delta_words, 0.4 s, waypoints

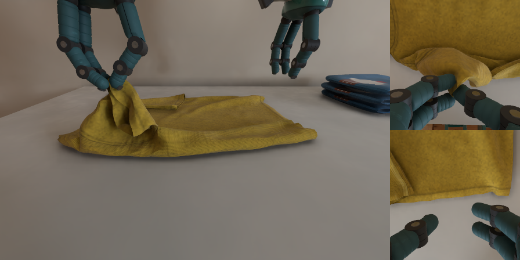R 196 43 354, 0 100 0, 1 0 100, 36, tips 0 -27 146, 12 26 147, -12 26 147. L -113 41 219, 1 98 -22, 100 -2 -1, 0, tips 0 6 143, 12 -7 146, -12 -7 145. Base. Head 0 29. Camera 944, 0 48 88, 100 0 0

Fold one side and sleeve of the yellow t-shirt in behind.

R right 0 open 1t500500500i500500500m500500500 L right 2 down 13 away 33 tipnear 8 tipright 3 open 1t500494498i500507497m500506498
